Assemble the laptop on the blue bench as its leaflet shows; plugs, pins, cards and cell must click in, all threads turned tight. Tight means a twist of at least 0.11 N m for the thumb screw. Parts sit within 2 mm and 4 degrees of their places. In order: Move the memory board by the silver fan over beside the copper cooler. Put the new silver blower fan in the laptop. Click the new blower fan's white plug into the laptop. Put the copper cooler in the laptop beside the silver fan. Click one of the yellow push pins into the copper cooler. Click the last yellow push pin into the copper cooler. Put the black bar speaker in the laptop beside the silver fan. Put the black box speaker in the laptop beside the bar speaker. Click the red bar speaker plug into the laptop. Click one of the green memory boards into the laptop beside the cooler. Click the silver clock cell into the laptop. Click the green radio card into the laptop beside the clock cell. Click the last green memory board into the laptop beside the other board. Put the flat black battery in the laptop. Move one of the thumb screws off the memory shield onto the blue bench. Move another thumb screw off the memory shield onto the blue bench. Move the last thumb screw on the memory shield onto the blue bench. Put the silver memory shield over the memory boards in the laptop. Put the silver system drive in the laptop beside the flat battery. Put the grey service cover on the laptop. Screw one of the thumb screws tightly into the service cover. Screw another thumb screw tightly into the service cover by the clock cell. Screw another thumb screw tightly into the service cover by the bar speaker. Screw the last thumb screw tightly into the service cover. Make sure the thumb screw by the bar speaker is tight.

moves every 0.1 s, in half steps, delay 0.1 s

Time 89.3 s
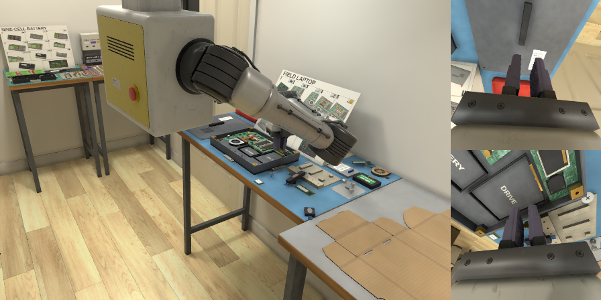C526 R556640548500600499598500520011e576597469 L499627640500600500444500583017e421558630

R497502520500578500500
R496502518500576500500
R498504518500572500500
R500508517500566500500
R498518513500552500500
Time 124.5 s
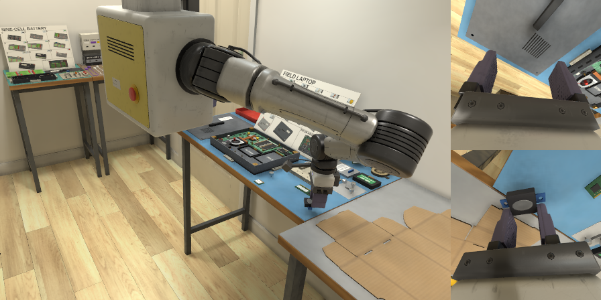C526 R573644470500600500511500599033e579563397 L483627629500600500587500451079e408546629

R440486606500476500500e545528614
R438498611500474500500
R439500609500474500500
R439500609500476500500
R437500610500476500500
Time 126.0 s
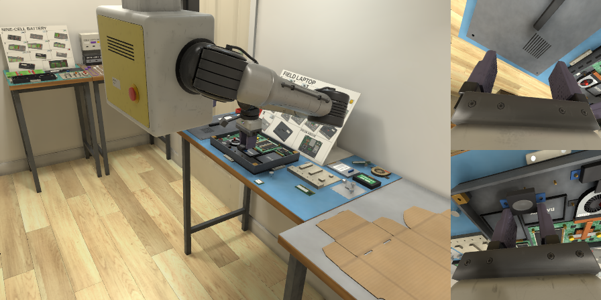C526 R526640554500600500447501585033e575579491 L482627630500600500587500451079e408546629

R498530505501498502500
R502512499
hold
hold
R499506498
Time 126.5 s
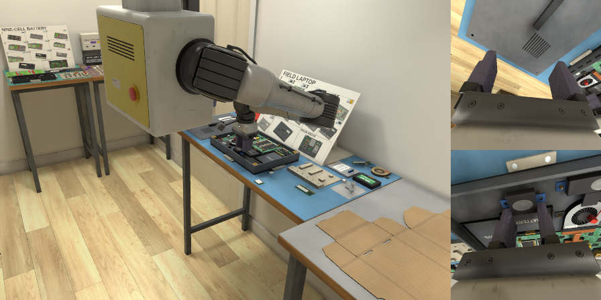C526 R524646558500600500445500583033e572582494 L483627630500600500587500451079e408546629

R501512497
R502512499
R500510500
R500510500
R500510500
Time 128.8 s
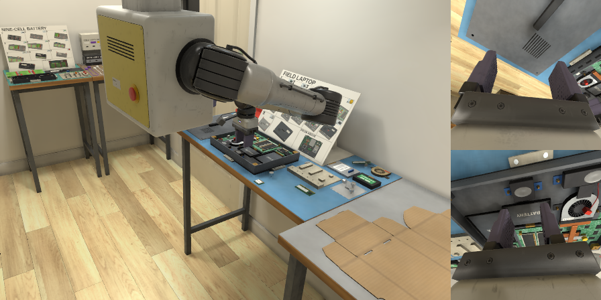C526 R524641558500600500445500583041e573580494 L483627630500600500587500451079e408546629

R512500485500522500538
R523500470500544500500 L503500497500502500460
R534500458500562500500 L516502473495512504460
R538500452500572500500 L531504449491526510460
R541502449500576500500 L548506426486540514500
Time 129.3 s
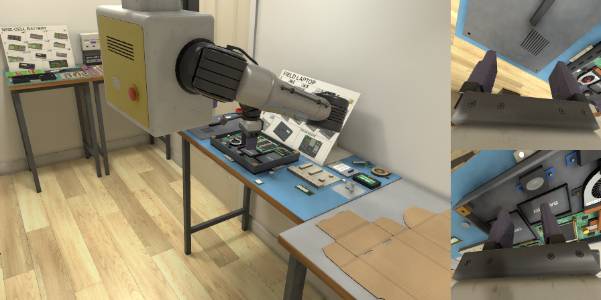C526 R529641551499600500476500597046e576582487 L485627626498600498584500446079e410546629

R543500448499578498500e523510439 L560508406483552517500e607498508
R541500449500578500500 L565508396481556519460e625500504
R542500451500578500500 L565506396482558521460e634504495
R541502449498578501500 L563508397485558522464e640510482
R541502449498578501500 L564508399489556523500e644510470
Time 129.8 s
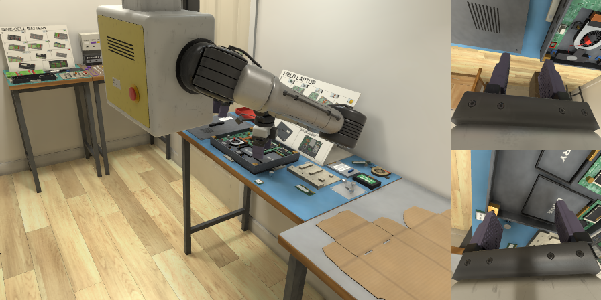C526 R540641538500600500547500589079e582585470 L500629601477597488549501413040e439547631

R541500449500576500500 L559514409491550522500e633514461
R541500449500578500500 L549522423492544520500
R539500450500578500500 L527536452496528512500
R538500450500576500500 L512542479498512505500
R538502450500576500500 L501530497
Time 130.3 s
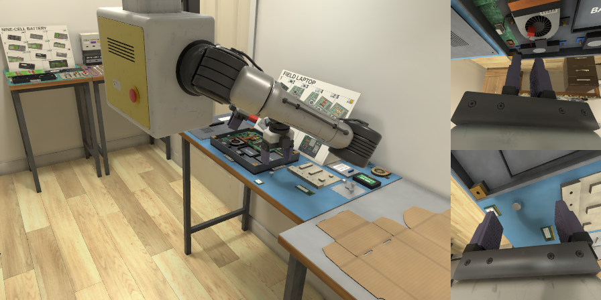C526 R551641524500600500593500536079e584589451 L513636582458591495513500401017e470552621

R540500452500578500500e497496433
R542500451500578500500e496492436
R543500448500578500500
R541502449498578501500
R539502450498576501500
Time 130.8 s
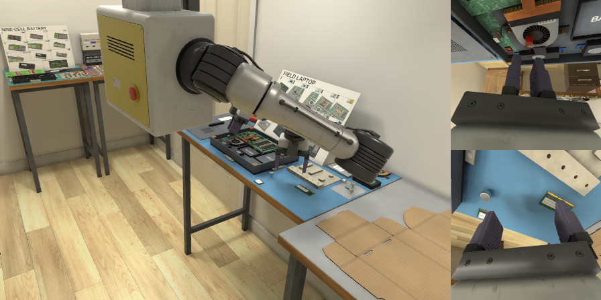C526 R562641510500600500594500465079e584588433 L513638582458591494513500401017e472554620

R538506452500574500500
R536512457500566500500
R525526470500548500500
R513538483500526500500 L500500500
R504528494500510500500
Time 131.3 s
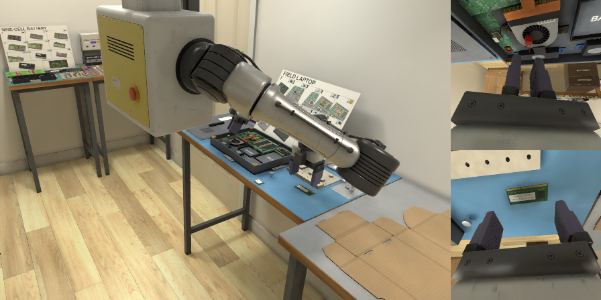C526 R571645500500600500560500420079e581588420 L513638581458591494513500401017e471554620

hold
hold
hold
L500516500500502500500
L500530500
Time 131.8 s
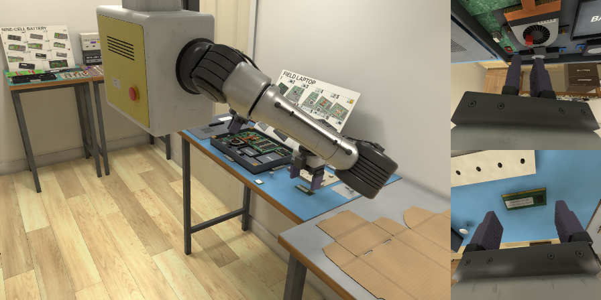C526 R571647499500600500558500419079e580589419 L513638582458591494513500401017e472554620

L499528498500502500500
L500518500
R500500500 L500514500
L500512500
L500508500
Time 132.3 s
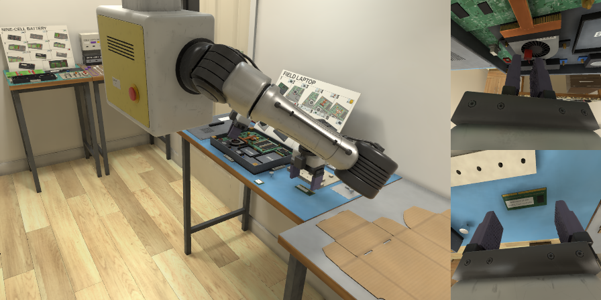C526 R571647500500600500558500419079e580589419 L513644582458591495512500401017e473558619

hold
hold
L500500500500500500494
hold
hold
L500500500500500500495
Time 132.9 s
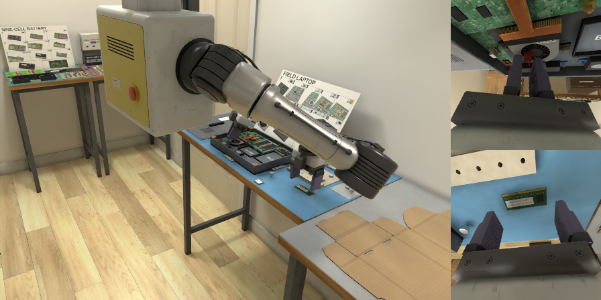C526 R571647499500600500558500419079e580589419 L513645582458591495512500401011e473559619

L500500500500500500497
L500500500500500500497
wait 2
L500498500500500500497
hold
L500500500
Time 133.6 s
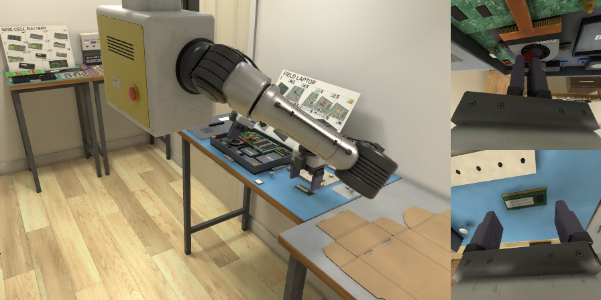C526 R571647499500600500558500419079e580589419 L513645582458591495512500401009e473559619

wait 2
L496494499500478500500
L489490500500454500500
L485494501500440500500e461496520
L485498501500436500500
L489500500500434500500
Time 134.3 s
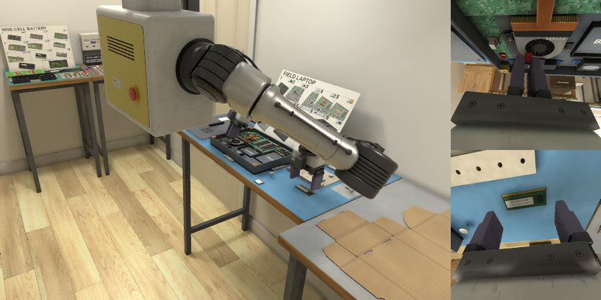C526 R571647500500600500558500419079e580590419 L511644581461591484539500408009e467559622

L489500500500434500500
L488500502500436500500e451498518
L488500502498434501500
L491500503498434501500
L491500503500434500500
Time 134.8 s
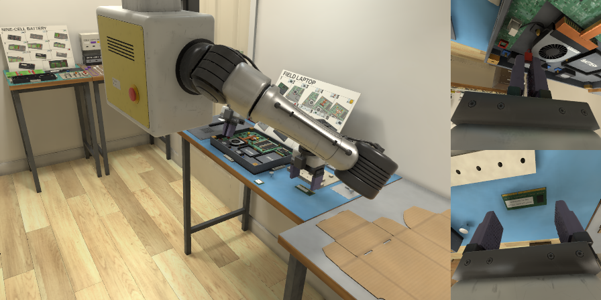C526 R571647500500600500558500419079e580590419 L508643582478591464584500447009e454559627

L491500503500436500500e449496512
L491500505500436500500e453492511
Re503494501 L492500507500434500500
L492500507500434500500
L490500508500434500500
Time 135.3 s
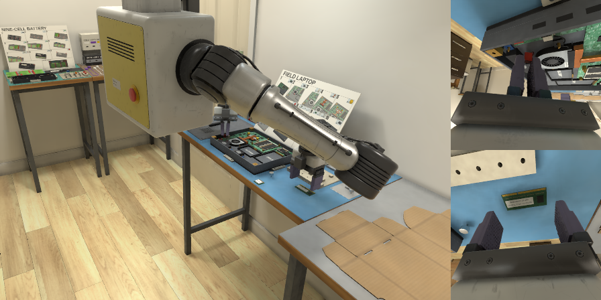C526 R571647499500600500558500419079e580589419 L506644583502591458600500504009e441559630

L490502508500436500500
L492506507500448500500
L496508506498462501500
L499506503498480501500
L500502500500494500500
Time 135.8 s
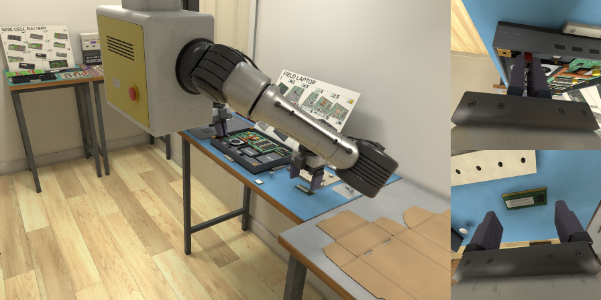C526 R571647499500600500558500419079e580589419 L504645585522591464585500553009e431559630

hold
hold
L501504502
L501508502
L501510502
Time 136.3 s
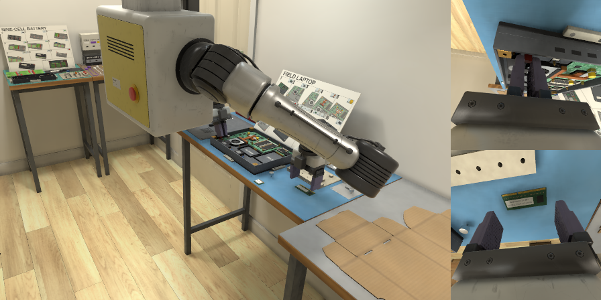C526 R571647499500600500558500419079e580589419 L504645585523591465583500555009e430559630

L500508500
L500508500
L500508500
L500508500
L498510501
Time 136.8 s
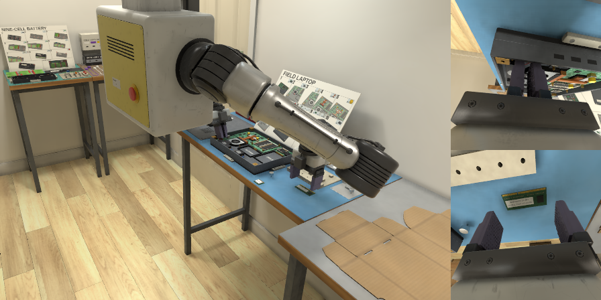C526 R571647500500600500558500419079e580589419 L504647585523590464584500555009e431560630

L498514501
L498516501
hold
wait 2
L500508500
L500502500
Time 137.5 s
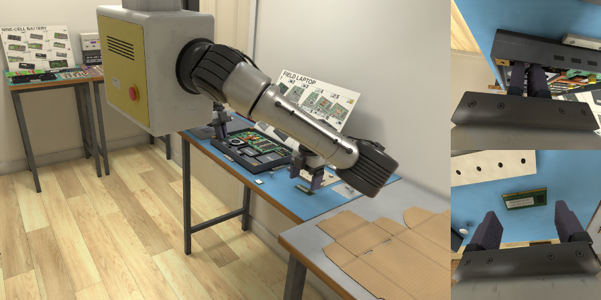C526 R571647500500600500558500419079e580589419 L504648585523590464583500555009e431561630

L500498500e503494501
L500496500e503492501
hold
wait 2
L500496500500500500506
hold
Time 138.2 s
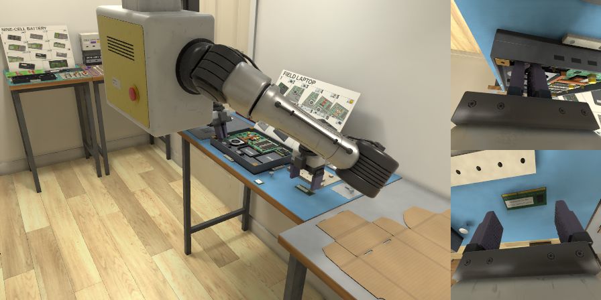C526 R571647499500600500558500419079e580589419 L504648585523591465583500555009e431560630

hold
hold
L498496501
L498484501
L498472501
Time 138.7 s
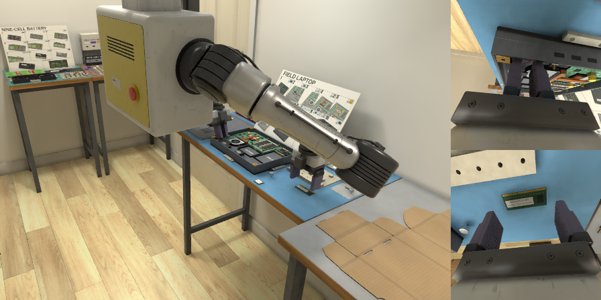C526 R571647499500600500558500419079e580589419 L504646585523591465584500555015e431559630

L501466502
L500468500
L500482500
hold
hold
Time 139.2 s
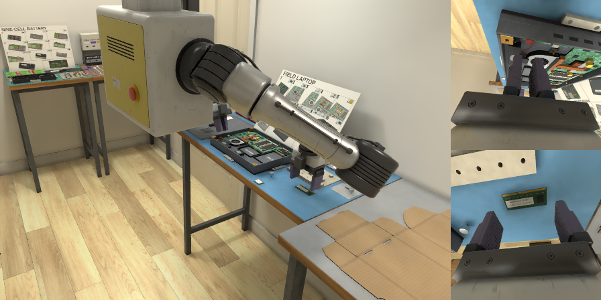C526 R571647500500600500558500419079e580589419 L503639585523591465583500555015e428556631

L497476510503500501500
L488456526506500504500
L471458561514500510500e460464501
L455474595522500515500e453464500
L447480612528500518500e448470497
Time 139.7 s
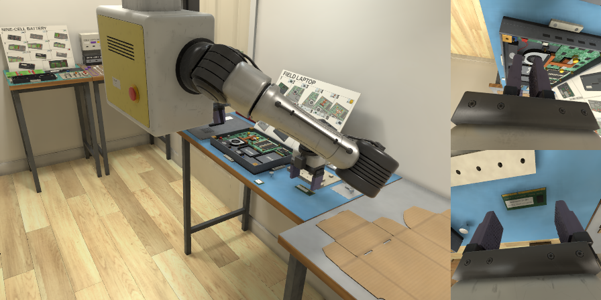C526 R571647499500600500558500419079e580589419 L499632594519594472583500555015e424552631

L444484618528500518500e453478498
L446486615528500518500e457480494
L449488607526500518500e466492495
L459490587521500516500e471502496
L470492564517500511500
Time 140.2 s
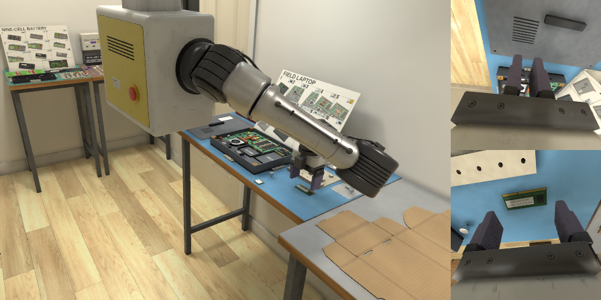C526 R571647500500600500558500419079e580589419 L486628623504600494583500555015e411546630

L482496534
hold
L501500502
hold
hold
hold
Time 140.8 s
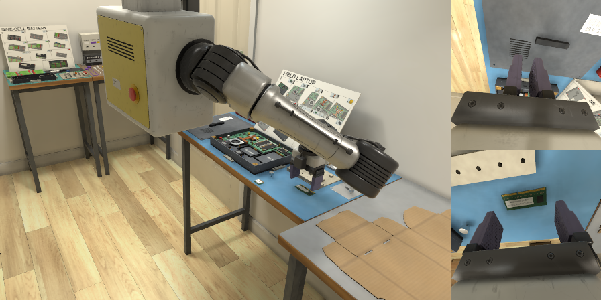C526 R571647499500600500558500419079e580589419 L482627630500600500583500555015e408546629

R500516500
R500532500
R498534501
R498526501
R500518500
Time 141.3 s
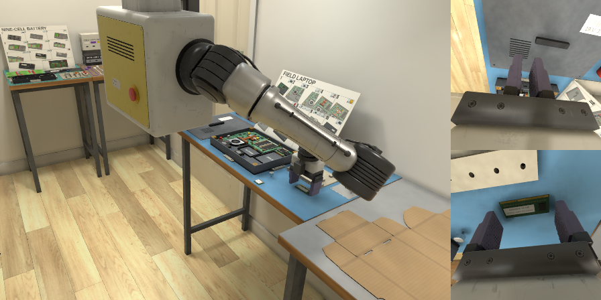C526 R571653500499600500558500419079e579591420 L482627630500600500583500555015e408546629

R502514499
hold
hold
R500500500500502500496
hold
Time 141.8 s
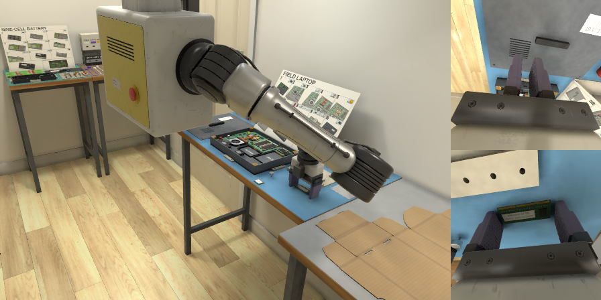C526 R571655500500600500558500419079e579592420 L482627630500600500583500555015e408546629

R500500500500500500496
hold
R498500501500500500496
hold
R500500500500500500496
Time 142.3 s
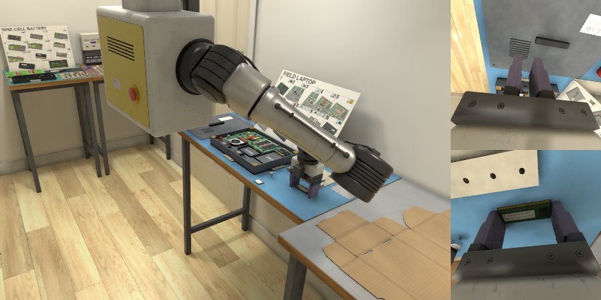C526 R571655500500600500558500418071e579592420 L483627630500600500583500555015e408546629

hold
R500500500500500500496
R500500500
R500500500500500500496
R500500500500500500505
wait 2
R501476502500498500500
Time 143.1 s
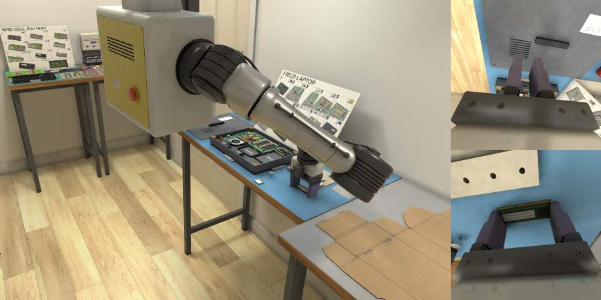C526 R571655500500600500558500418066e579592420 L482627630500600500583500555015e408546629

R498450507500496500500
R491432529500484500500
R482430557500468500500
R473450586500452500500
R467476605500442500500e514504612
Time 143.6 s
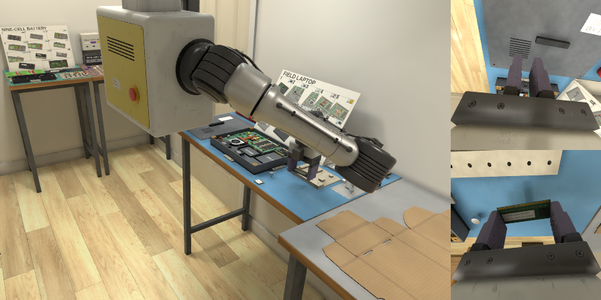C526 R569641508500600500571500429066e582590425 L483627629500600500583500555015e408546629

R464494613500438500500e508504623
R464498613500438500500
R464500613500436500500
R464500613502436499500
R464500613502436499500
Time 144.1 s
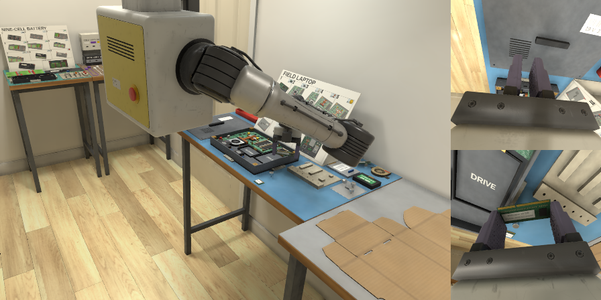C526 R559640538500600499598500480066e583591457 L483627630500600500583500555015e408546629

R464500613502436499500
R464500613500436500500
R466500612500438500500
R469504603502444499500
R472512587502452499500
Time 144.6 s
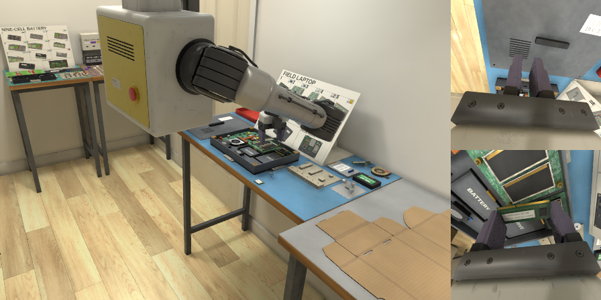C526 R549640568500600499593500537066e574588487 L482627630500600500583500555015e408546629

R482528555502468499500
R492538526502484499500e477504525
R499528504
R502510499
hold
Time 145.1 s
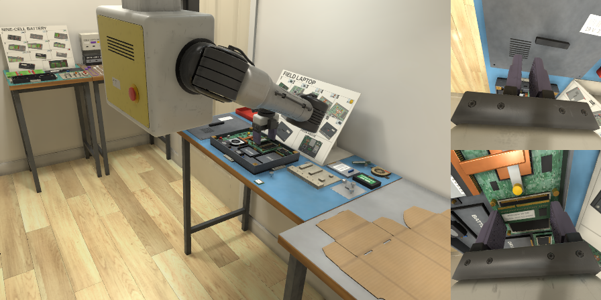C526 R546646578500600500583500556066e565587500 L482627629500600500583500555015e408546629

hold
R499506498497500499500
R501510497495502498500
R502512499
R500512500
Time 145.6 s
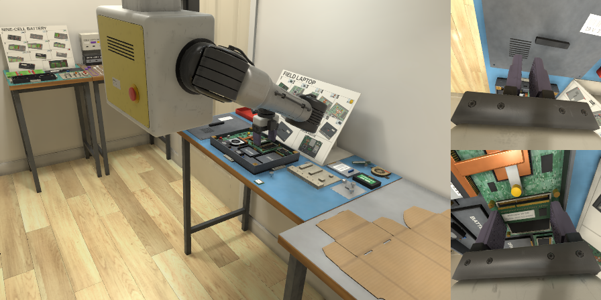C526 R546647578501600498584500555066e564587500 L482627630500600500583500555015e408546629

hold
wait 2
R500500500500500500510
R500500500500500500505
hold
hold
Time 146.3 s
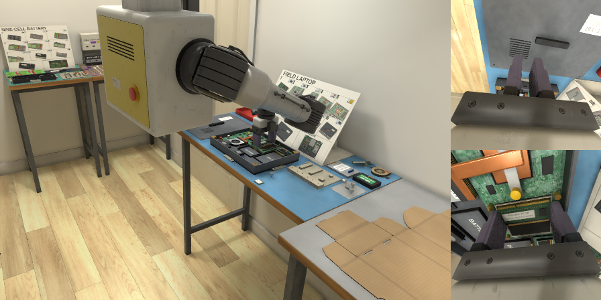C526 R546649578501600498584500555068e564588500 L482627630500600500583500555015e408546629

R500496500
R500490500
R500488500500500500460
R502494499500500500460
R502498499500500500467
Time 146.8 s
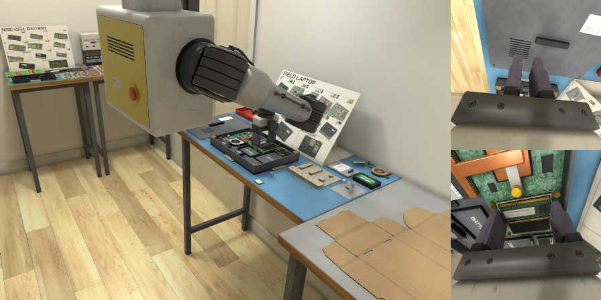C526 R546647578501600498584500555063e564587500 L482627630500600500583500555015e408546629

hold
hold
hold
hold
hold
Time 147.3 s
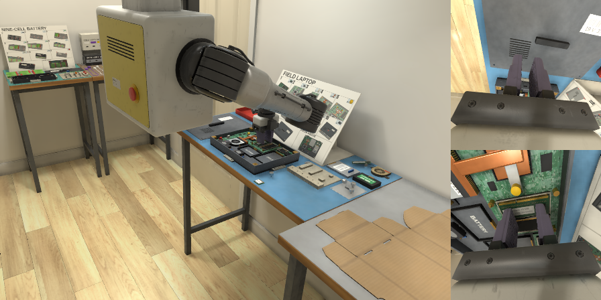C526 R546647578501600498584500555030e565587500 L482627630500600500583500555015e408546629

R500504500
R500508500
R498512501
R498514501
R500516500
R500522500
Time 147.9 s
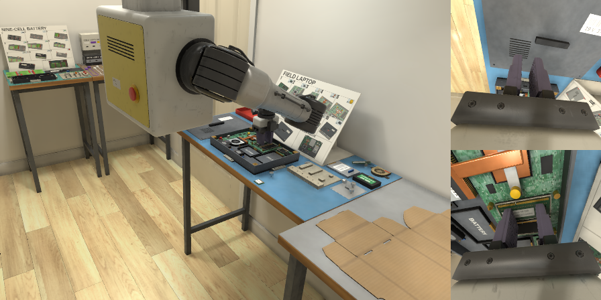C526 R546648578501600498584500555030e564588500 L483627630500600500583500555015e408546629

R499524498
hold
hold
hold
R500500500
R500478500
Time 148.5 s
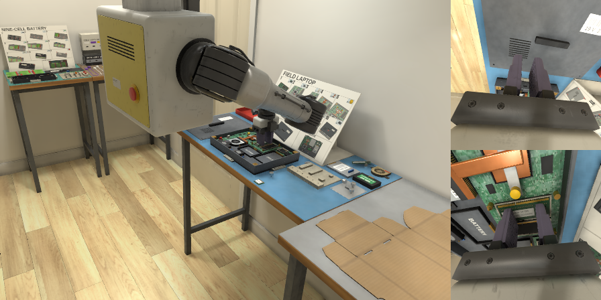C526 R546649578501600499584500555030e564588500 L483627629500600500583500555015e408546629

R500458500
R502452499
R502470499
R500490500
hold
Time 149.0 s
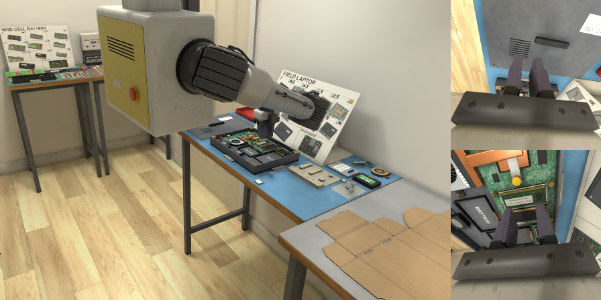C526 R547641578501600498584500555030e566585500 L483627630500600500583500555015e408546629

hold
R503476497
R512454492
R537450474
R563464452501500502500e551476446
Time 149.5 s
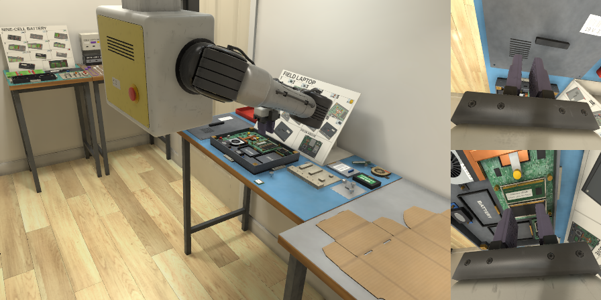C526 R547635577502600498584500555030e568583499 L482627630500600500583500555015e408546629

R585480436
R592494431501498502500
R594500430
R590504432503500501500
R580516439
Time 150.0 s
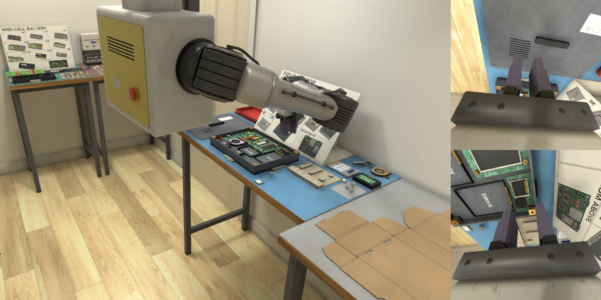C526 R569630561501600499583500555030e581579481 L482627630500600500583500555015e408546629

R567530449
R544548467
R524558483
R509558495e493518498
R502548499
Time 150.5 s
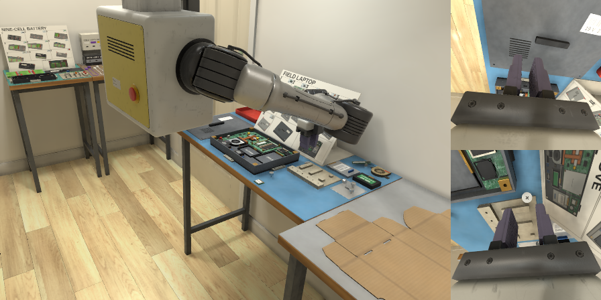C526 R584640550500600500583500555030e584582469 L483627630500600500583500555015e408546629

R500528500
hold
hold
hold
hold
R500518500
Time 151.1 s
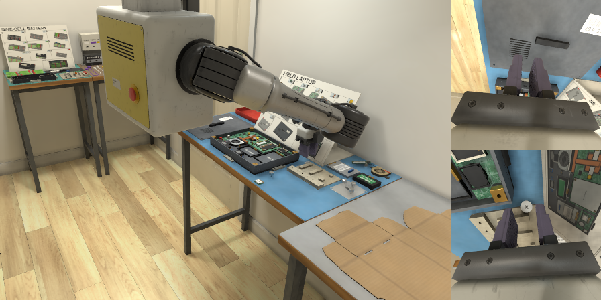C526 R584646550500600500583500555030e583584469 L483627630500600500583500555015e408546629

R500536500
R498536501
R500522500
R500516500
R500512500
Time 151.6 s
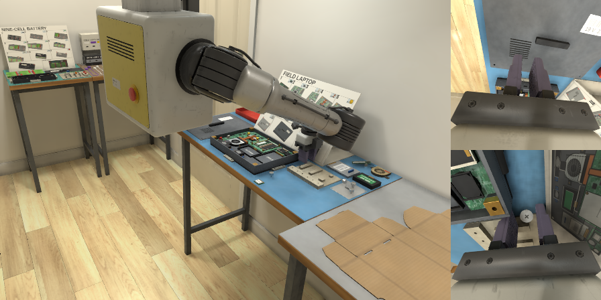C526 R584653550500600500584500555030e581587470 L482627630500600500583500555015e408546629

R500508500
hold
hold
R501500502500500500496
hold
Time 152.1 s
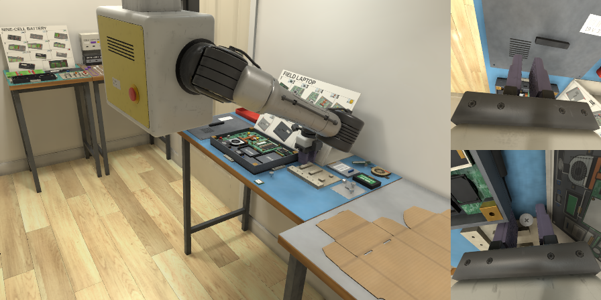C526 R584654549500600500583500555030e581588470 L482627630500600500583500555015e408546629

R500500500500500500496
hold
R500500500500500500496
hold
R500500500500500500496
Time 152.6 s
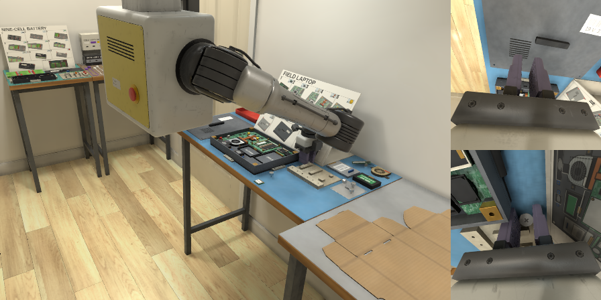C526 R584654550500600500583500555022e581588471 L482627630500600500583500555015e408546629

hold
R500500500500500500496
hold
R500500500500500500496
hold
R500500500500500500505
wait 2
R500478500
R498450501
R494424502500496500500
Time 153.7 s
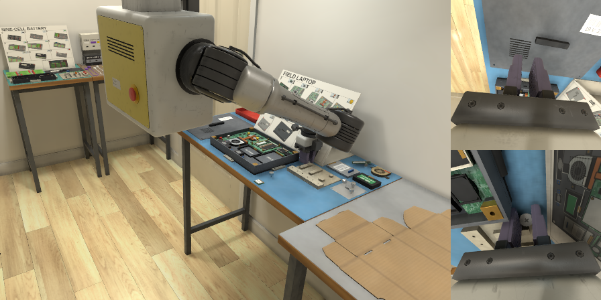C526 R584653550500600500583500555018e581587470 L482627630500600500583500555015e408546629

R481418507500492500500
R449440518500480500500
R417478530498468501500e493490534
R415512530498468501500
R437530525501474502500
